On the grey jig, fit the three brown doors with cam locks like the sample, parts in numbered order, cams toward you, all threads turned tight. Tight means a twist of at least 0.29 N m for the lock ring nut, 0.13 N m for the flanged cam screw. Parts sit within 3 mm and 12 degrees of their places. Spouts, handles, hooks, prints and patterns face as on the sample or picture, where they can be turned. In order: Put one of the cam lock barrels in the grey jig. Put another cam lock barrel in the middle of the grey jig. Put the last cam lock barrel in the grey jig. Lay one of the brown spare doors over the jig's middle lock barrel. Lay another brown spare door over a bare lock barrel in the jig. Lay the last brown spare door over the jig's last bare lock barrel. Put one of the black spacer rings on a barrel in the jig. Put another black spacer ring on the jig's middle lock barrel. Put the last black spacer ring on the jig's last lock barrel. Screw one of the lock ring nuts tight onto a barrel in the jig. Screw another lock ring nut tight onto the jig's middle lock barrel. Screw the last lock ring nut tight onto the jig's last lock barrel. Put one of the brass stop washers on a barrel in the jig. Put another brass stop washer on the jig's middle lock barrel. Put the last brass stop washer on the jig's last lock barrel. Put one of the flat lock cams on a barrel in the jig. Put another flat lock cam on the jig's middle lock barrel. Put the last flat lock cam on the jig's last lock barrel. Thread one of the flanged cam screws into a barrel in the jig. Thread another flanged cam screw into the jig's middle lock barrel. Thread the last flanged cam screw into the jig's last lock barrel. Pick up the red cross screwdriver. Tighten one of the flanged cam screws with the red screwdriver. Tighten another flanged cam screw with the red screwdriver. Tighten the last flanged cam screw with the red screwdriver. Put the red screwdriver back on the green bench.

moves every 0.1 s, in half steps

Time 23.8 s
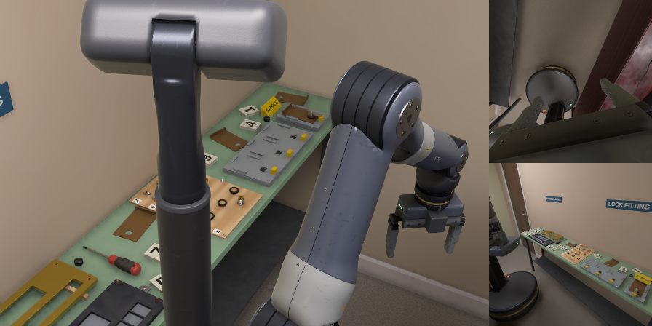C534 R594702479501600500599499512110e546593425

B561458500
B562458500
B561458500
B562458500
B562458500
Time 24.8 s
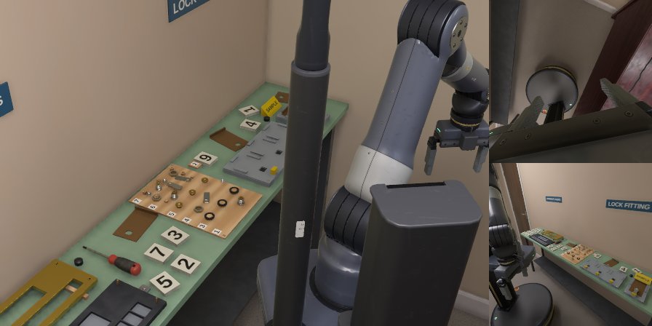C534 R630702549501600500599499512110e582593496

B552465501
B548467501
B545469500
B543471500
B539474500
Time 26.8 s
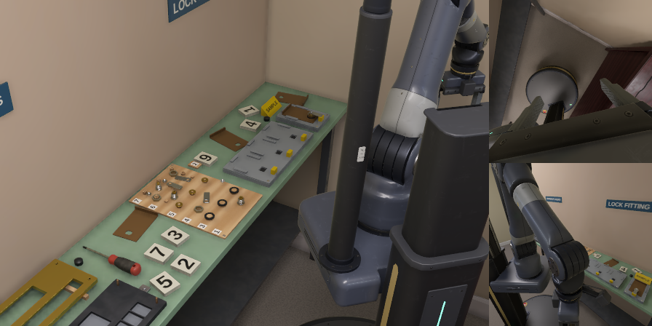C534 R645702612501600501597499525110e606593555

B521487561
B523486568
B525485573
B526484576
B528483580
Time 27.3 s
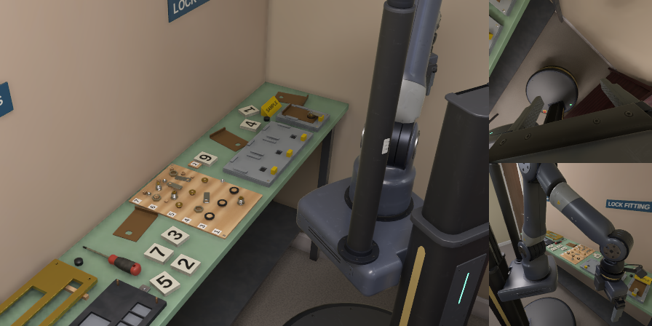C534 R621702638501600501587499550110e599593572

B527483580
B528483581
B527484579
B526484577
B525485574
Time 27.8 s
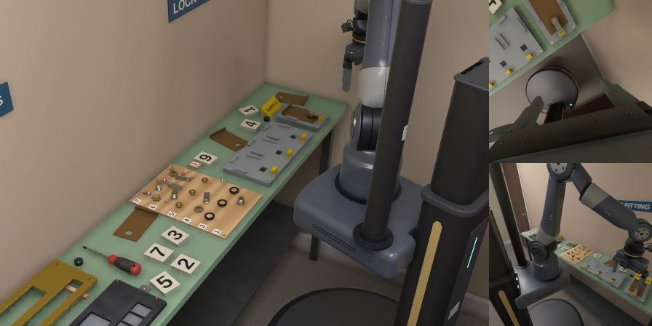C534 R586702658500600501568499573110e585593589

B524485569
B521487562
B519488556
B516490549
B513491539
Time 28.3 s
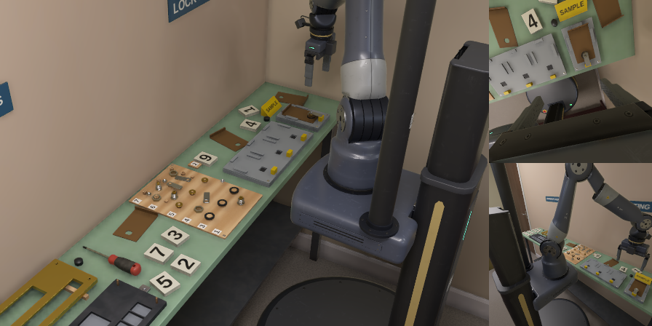C534 R558702666500600501551499586110e571593599

B510493530
B507495520
B503498510
hold
hold
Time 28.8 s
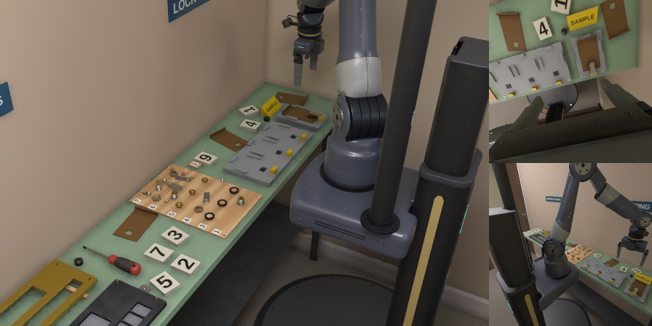C534 R552702667500600501546499589110e567593601

hold
hold
R493502487500502500500
R487506475500504500460
R482508461500506500460
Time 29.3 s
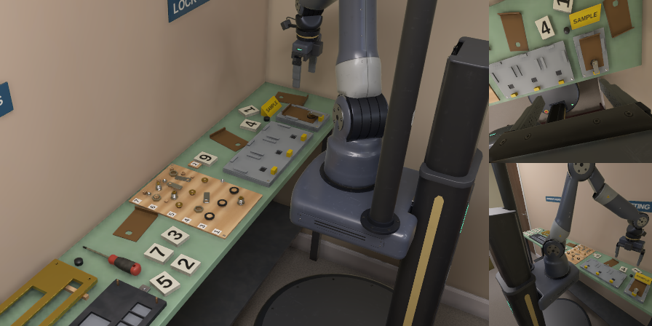C534 R550703664500600501548499588101e566592599

R478510452500506500460
R472514441500506500460
R465518431500506500460
R460518420500506500460
R457520413498506501460
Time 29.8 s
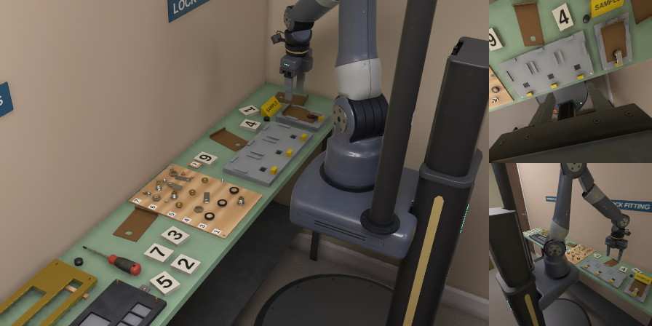C534 R541707646501600501553499585056e565590591

R456522411498506501460
R455522409500506500467
R456522411500506500500
R456522411498506501500
R456522411498506501500
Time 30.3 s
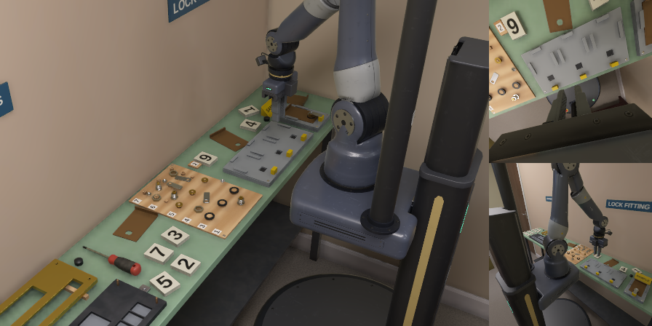C534 R528714621500600501558499581018e562588582

R457522413498506501500
R456522411498506501500
R454522412498506501500
R453522411498506501500
R454522412498506501500
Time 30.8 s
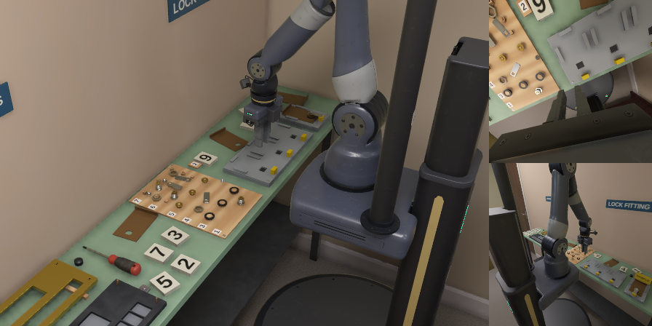C534 R516720597500600501563499578018e556589577

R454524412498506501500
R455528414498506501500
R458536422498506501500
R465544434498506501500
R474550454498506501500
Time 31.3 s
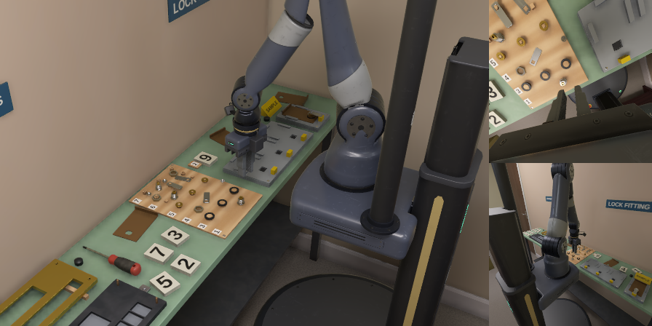C534 R505730576500600501567500574018e541593572

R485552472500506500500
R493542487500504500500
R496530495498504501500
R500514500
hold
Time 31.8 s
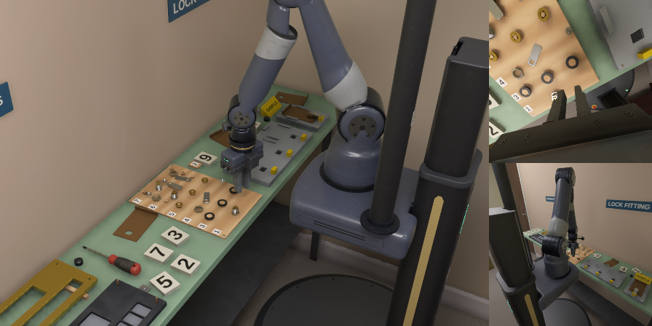C534 R504738573500600500570500572018e529599571

hold
hold
hold
R496500488500502500500
R491500474500504500500
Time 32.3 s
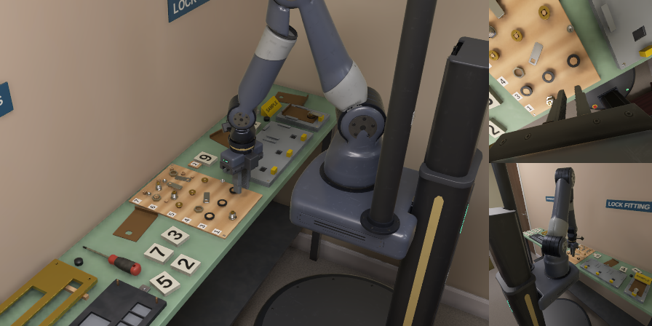C534 R503738571500600500570500571018e528599570

R486500461500506500500
R482500451500506500500
R480502448500506500500
R482506451500506500500
R487512465498506501500
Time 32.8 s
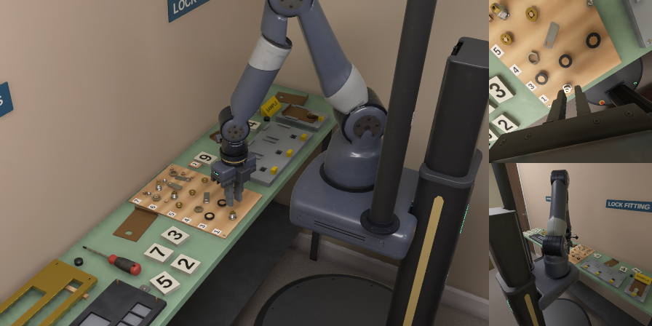C534 R498739558500600501574500567018e526600562

R493516480
R498512494
hold
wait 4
R501498502
hold
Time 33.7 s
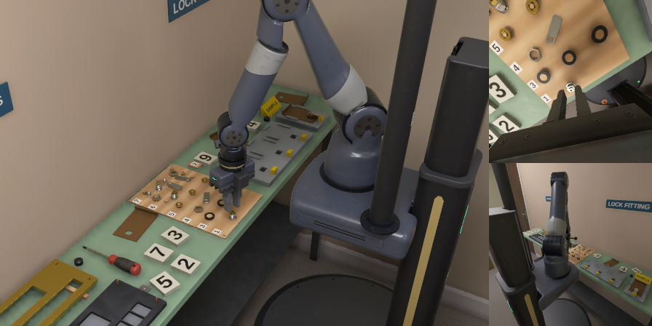C534 R498741557500600500575500566018e523602560

hold
hold
R503508500500502500500
R503518500
R503520500
R503516500
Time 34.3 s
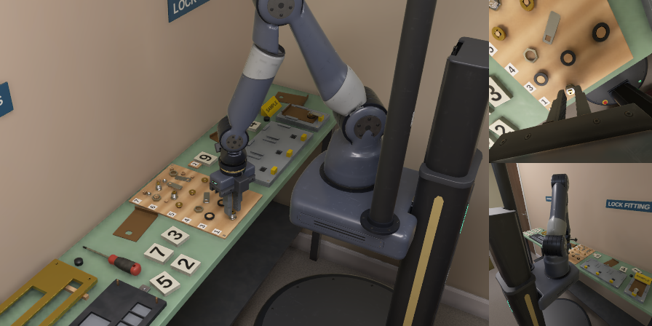C534 R498745557500600500575500566018e520604560

hold
R501502502
hold
R501500502499500498481
hold
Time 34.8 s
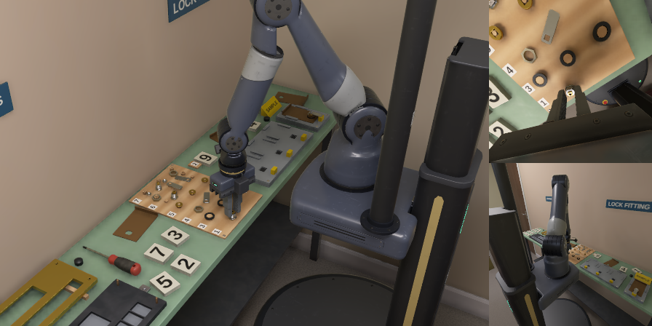C534 R498746557500600499575500566014e519605560

hold
hold
hold
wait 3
R500488500
R501472502
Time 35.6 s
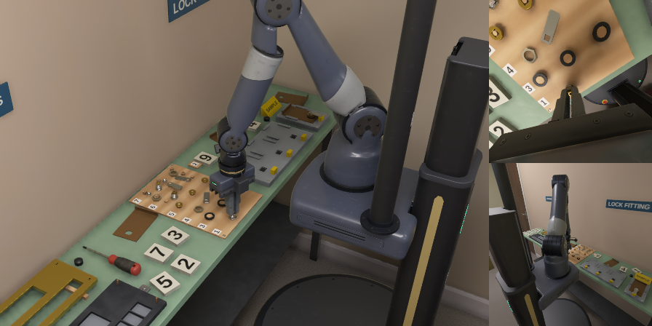C534 R498745557501600499575500566006e520604560

R505460506501496502500
R507456517500490500500
R517464537500488500500
R527474562500488500500
R533486580500488500500
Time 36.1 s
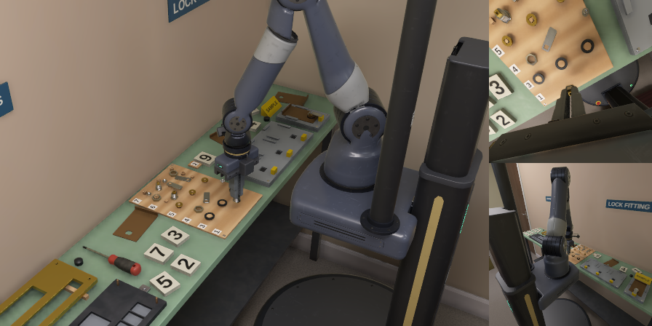C534 R501735565500600500570500572006e531597566

R537494589500488500500
R538498594502488499500
R539498595502488499500
R539500592500488500500
R538500591500488500500
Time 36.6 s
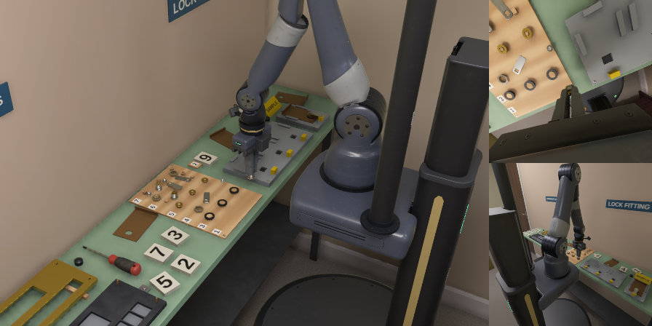C534 R511734589500600499561501579006e536596581

R537502589502488499500
R532506583503488500500
R526514567503486500500
R518522546502488499500
R509526523500490500500
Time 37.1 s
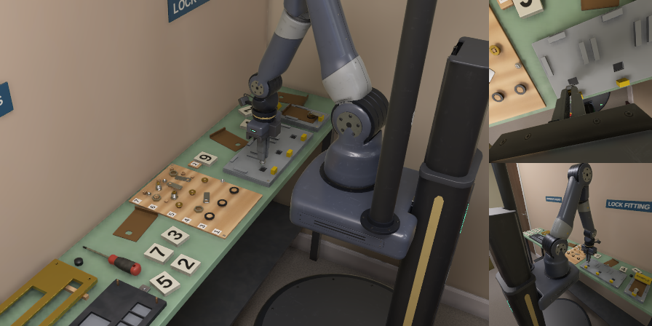C534 R519737609500600500552500586006e539598594

R503524508500492500500
R500514500
R500504500
hold
hold
R502500499
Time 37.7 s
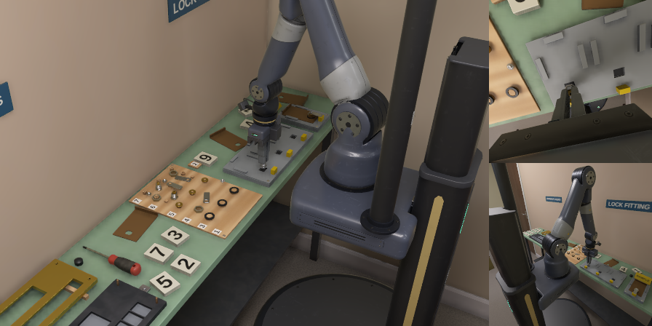C534 R519741610500600500549500587006e536600597

R500504500
R500510500
R500510500500498500500
R500510500
R500510500
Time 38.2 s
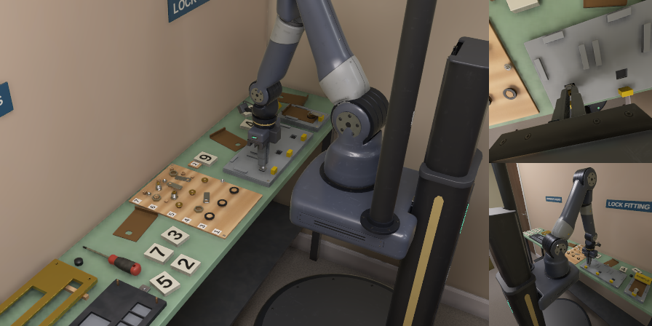C534 R519743610501600500548500588006e533602598

R501510502
hold
hold
R500500500
hold
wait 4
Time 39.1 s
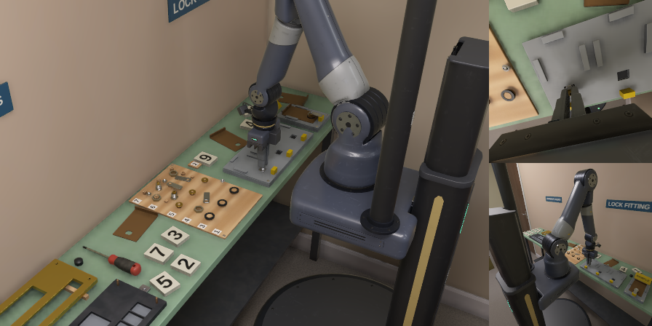C534 R519744610501600500548500588006e533603599

R502500499498500501510
hold
hold
hold
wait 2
R500486500500502500500
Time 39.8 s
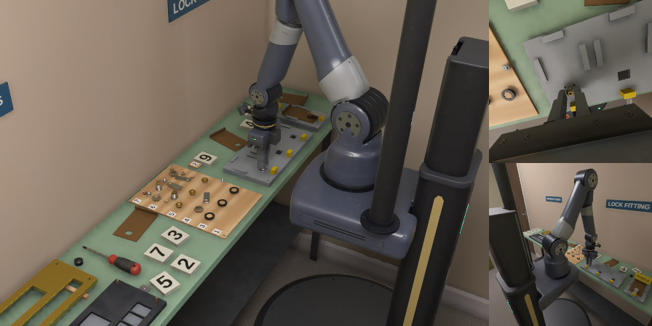C534 R519744610500600499548500588016e533603599

R493474497500502500503
R477476489500502500500
R459484478500502500500
R442492468500504500500
R429496463
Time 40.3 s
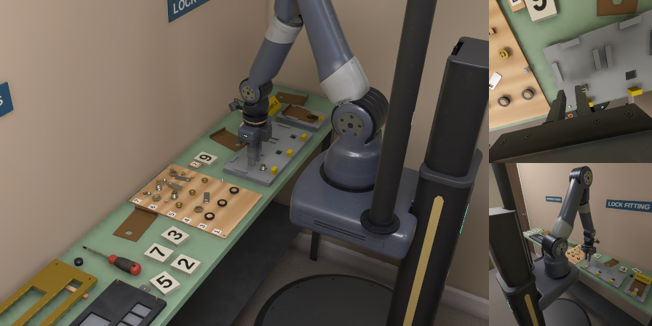C534 R511739605500600500550500586019e533600592

R420498457500502500500
R412500453500502500500
R408500451500504500500
R409500452
R409500452500502503500
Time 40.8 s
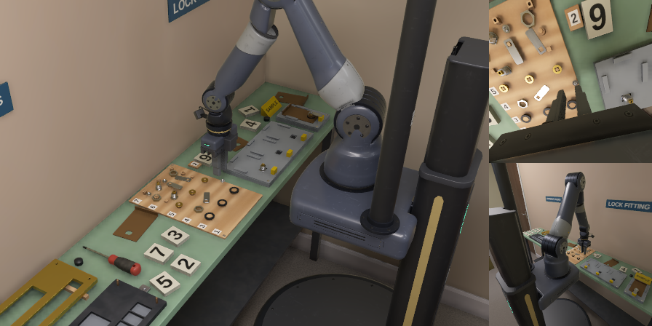C534 R486739592501600500553499585019e522605582

R409500452500502503500
R412500453498504501500
R420500457
R432502463500502500500
R446504473501502502500
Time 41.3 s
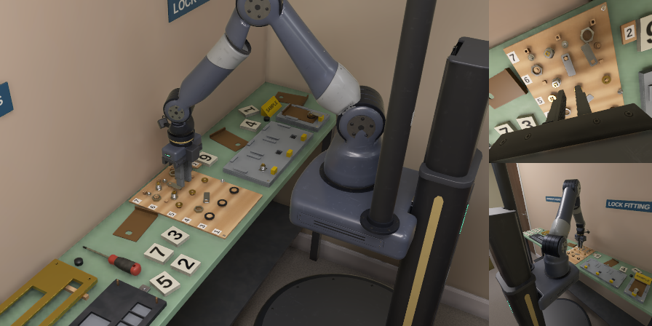C534 R464739580501600500555500584019e512612574

R464506481
R480510490498502501500
R492508496
hold
hold
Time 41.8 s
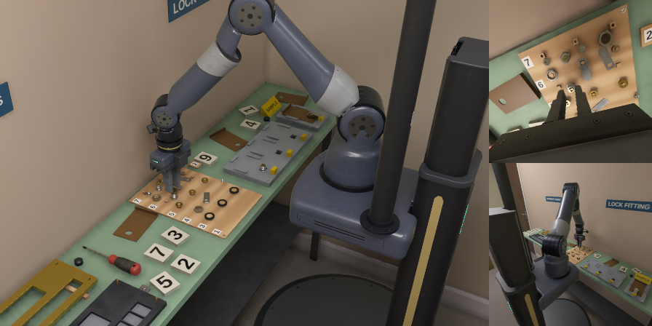C534 R458741577500600500556500583019e508615573

hold
hold
R503506500500488500500
R506514501500476500500
R506516501501480502500
R503512500501490502500
